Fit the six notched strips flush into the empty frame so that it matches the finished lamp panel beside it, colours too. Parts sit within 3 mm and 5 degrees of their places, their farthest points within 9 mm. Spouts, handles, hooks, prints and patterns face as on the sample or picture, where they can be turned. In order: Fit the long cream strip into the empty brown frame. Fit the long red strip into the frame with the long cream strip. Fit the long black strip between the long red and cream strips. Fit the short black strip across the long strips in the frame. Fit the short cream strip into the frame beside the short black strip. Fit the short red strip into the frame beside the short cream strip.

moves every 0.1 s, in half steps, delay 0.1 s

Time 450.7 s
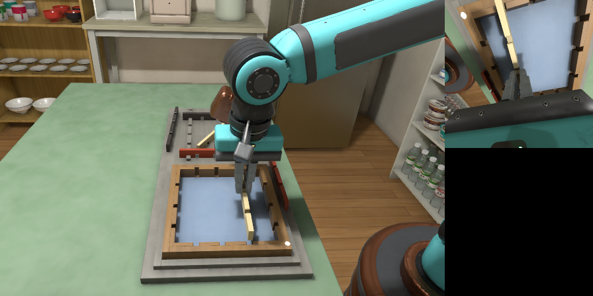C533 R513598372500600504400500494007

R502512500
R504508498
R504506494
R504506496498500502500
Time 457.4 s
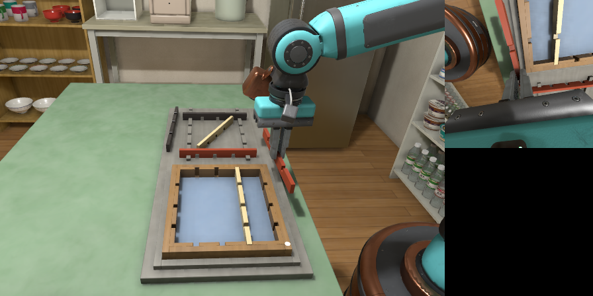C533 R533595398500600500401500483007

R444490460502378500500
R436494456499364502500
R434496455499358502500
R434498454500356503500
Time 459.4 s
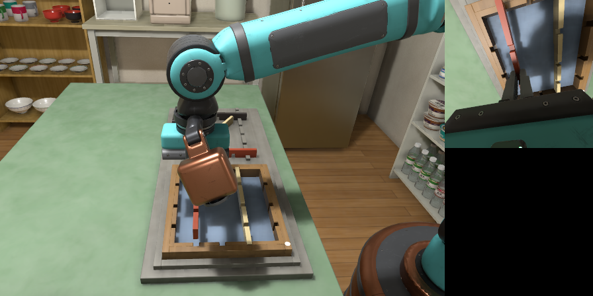C533 R492598370501600496600500505007

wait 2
R502502500500500502500
R502506500
R502510500
R502510500500500502500
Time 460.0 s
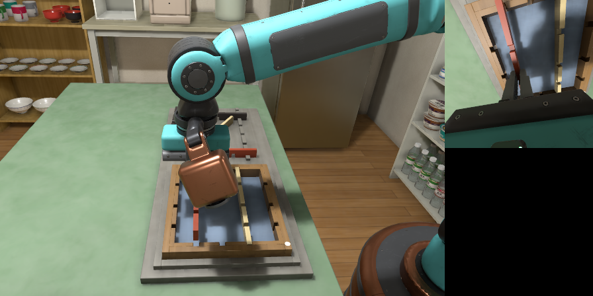C533 R492599370500600496600500505007

R502508504
R502506506
R502504506502500502500
R502506504504500500500
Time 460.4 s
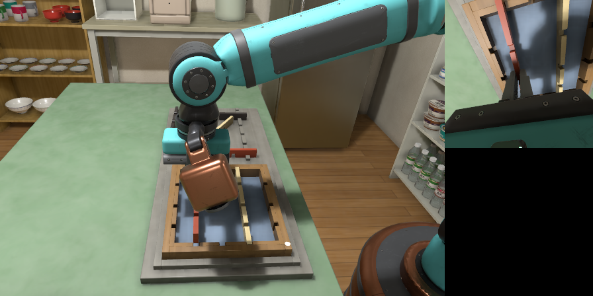C533 R492600370499600496600501505007

R502510500506500500500
R502514500
R502520500504500500500
R502524500
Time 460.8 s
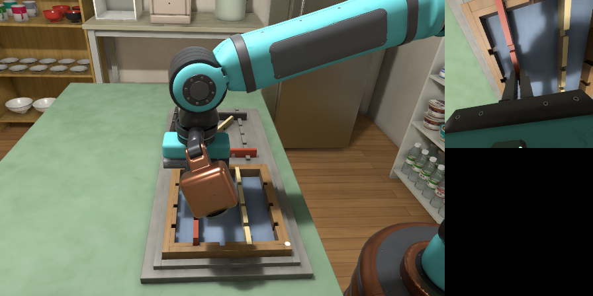C533 R492602370499600499600501505007

R502528500
R502532500
R502528500
R502524500
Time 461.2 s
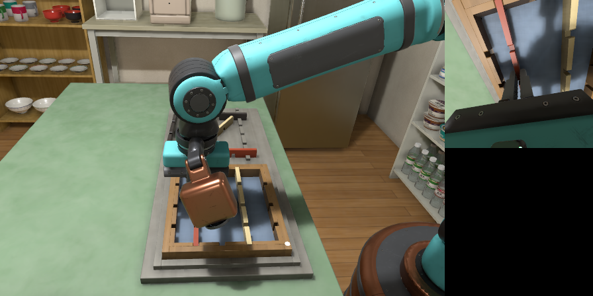C533 R492606370499600500600501505007

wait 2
R502516500
R502508500
R502506500
hold
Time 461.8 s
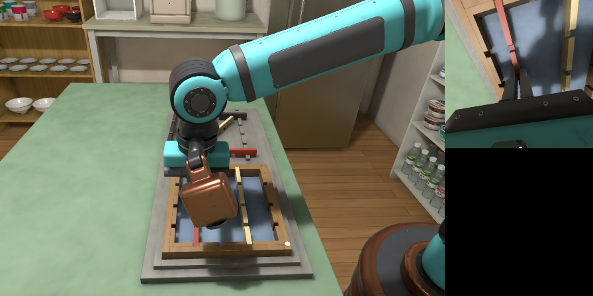C533 R492606370499600500600501505007

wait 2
R502502500500500500517
R502496500
R502488500
R504470502
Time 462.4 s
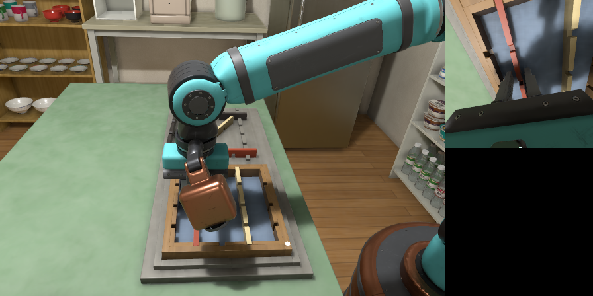C533 R491607370500600500600500505024

R502458508
R497452518
R490452546
R482458579
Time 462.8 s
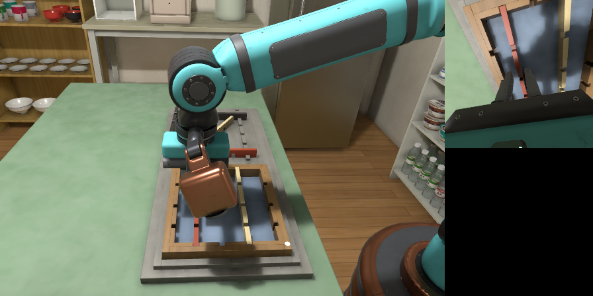C533 R491601371499600500600501505024

R470470621500502500500
R464482650500504500500
R457492670
R456494678500504500500
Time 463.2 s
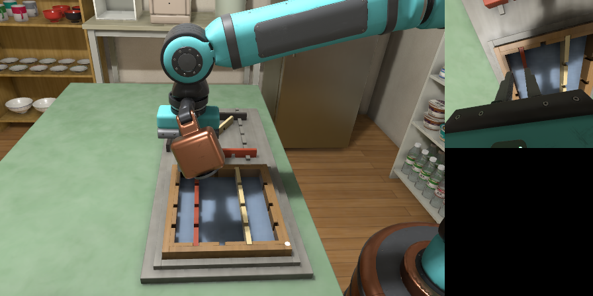C533 R486597390499600500600501504024

R455498682
R455500684500504500500
R456502685
R456506681502504500500
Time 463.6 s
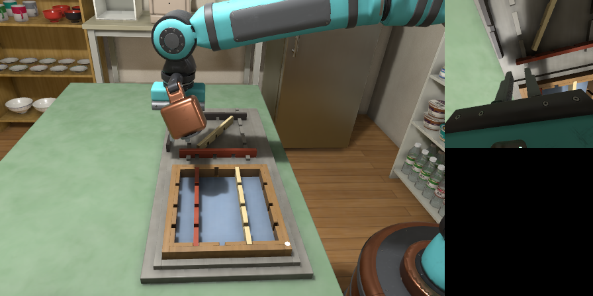C533 R479597418500600499600500502024

R460506663
R465506637
R476504598502502500500
R487502560
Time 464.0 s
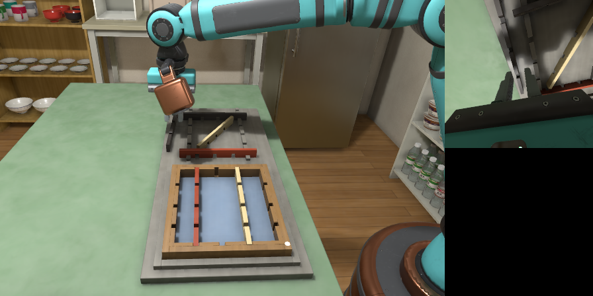C533 R472598443500600499600500501024

R496502530
hold
hold
hold
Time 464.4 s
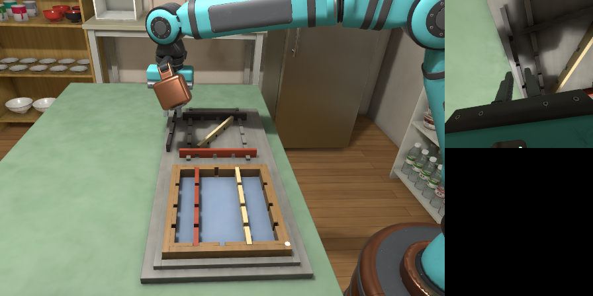C533 R471599449500600500600500500024

hold
R500506498
R500516498
R500526498
R502532500
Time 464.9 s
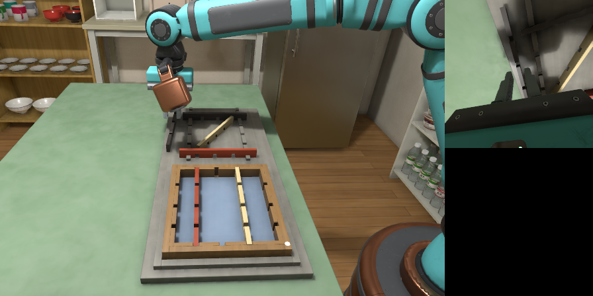C533 R471600449500600500600500500024

R502532500
R502532500
R502526500
R502518500
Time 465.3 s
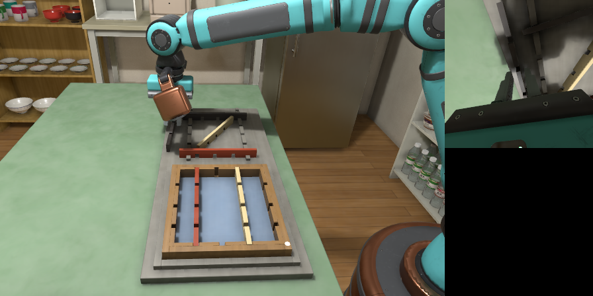C533 R471606449500600500600500500024

R502510500
hold
hold
hold
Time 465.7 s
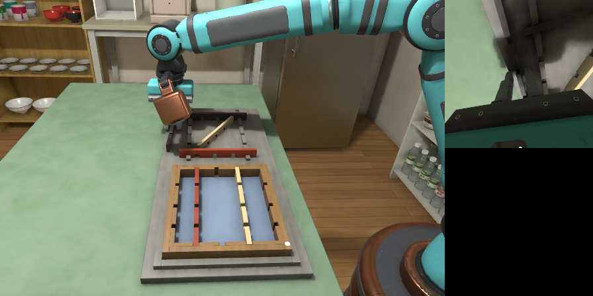C533 R471608449500600500600500500024

hold
R502498500500500500476
hold
hold
hold
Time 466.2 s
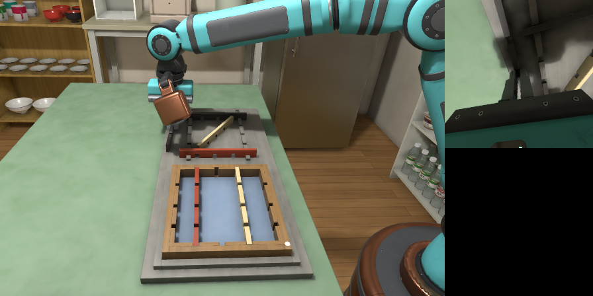C533 R471608449500600500600500500007

R502492500
R502482500
R502464500
R502448500
R504436494500506500500
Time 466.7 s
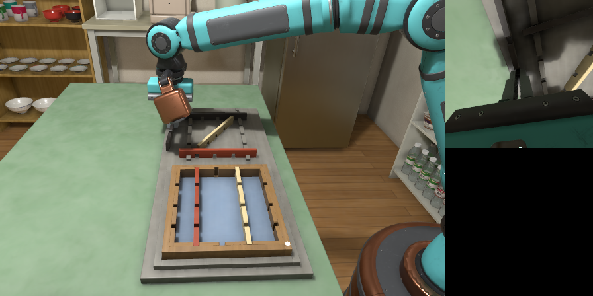C533 R471606449500600500600500500007

R508434484500516500500
R516444464500538500500
R525458439500568500500
R534476415498594500500
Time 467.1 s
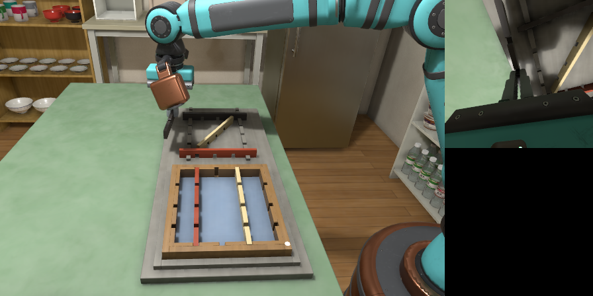C533 R472597447500600500600500493007

R542488400498612500500
R547494391499622503500
R548496386499628503500
R549496384500630503500
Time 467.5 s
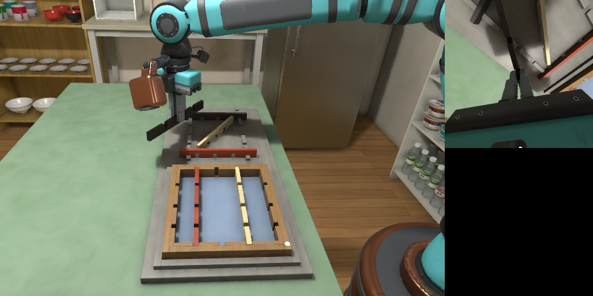C533 R477594433500600500580500441007

R548498386497632503500
R548498386498632503500
R548498386499630502500
R547496388500628502500
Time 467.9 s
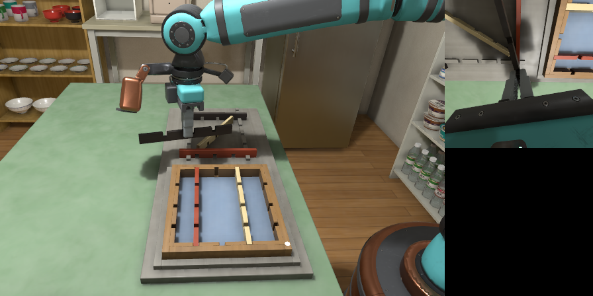C533 R484594414498600500521500402007

R546498390500626502500
R548500392500626502500
R547504392501626502500
R549508391501628502500
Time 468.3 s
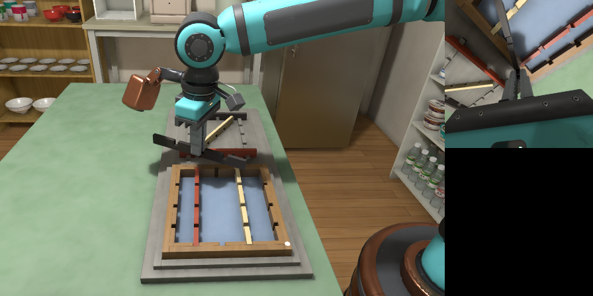C533 R492594396498600502453500412007

R547512391500626500500
R545514400500616500500
R538514415500598500500
R528512440500570500500
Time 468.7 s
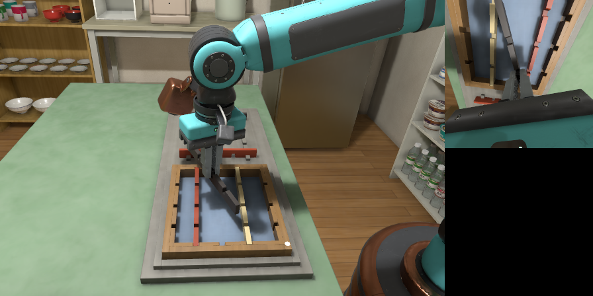C533 R499596379498600503407500462007

R516508463500544500500
R509504483
R505502494500510500500
hold
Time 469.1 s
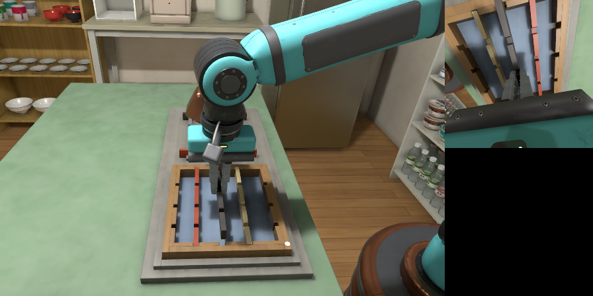C533 R502598371500600504400500493007

hold
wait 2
R504502500
R504506502
R504510502
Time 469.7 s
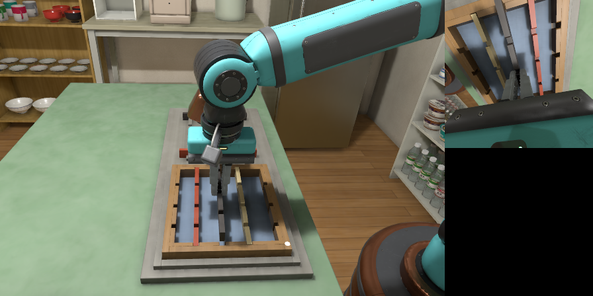C533 R502599371500600504400500495007

R502510502
R502508498
R502506494
R502506494498500500500
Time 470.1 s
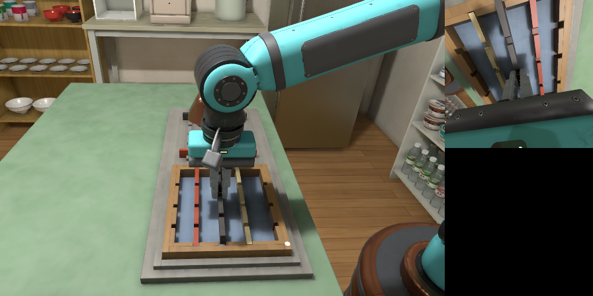C533 R502601371500600504400500495007

R502506498496500500500
R502510500494500500500
R502514502494500500500
R502520502
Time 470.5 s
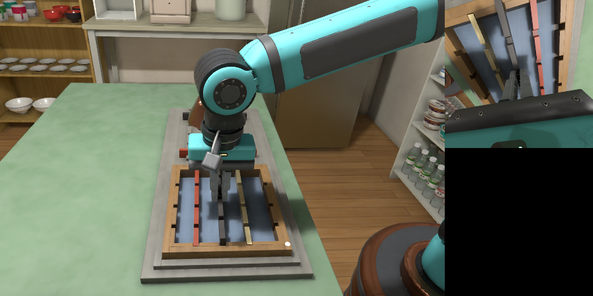C533 R502602370500600502400500495007

R502524502
R502528502
R502532502
R502528502
